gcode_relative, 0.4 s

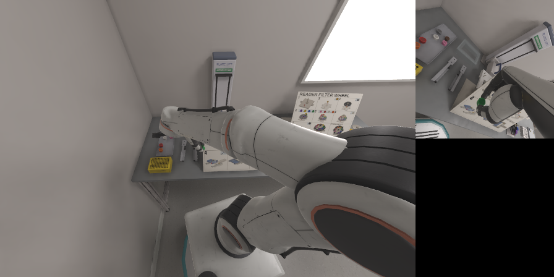R 431 29 213, -19 -24 -95, 90 -42 -8, 9, tips 22 45 176, 22 85 178, 9 64 89, -15 61 80, -31 59 72. Base. Camera 14 133 767, 62 -20 -76, -31 -95 0

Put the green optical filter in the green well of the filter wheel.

G91 G1 X-22.6 Y-90.7 Z17.0 A-2.6 B4.8 C-8.6 S0.0
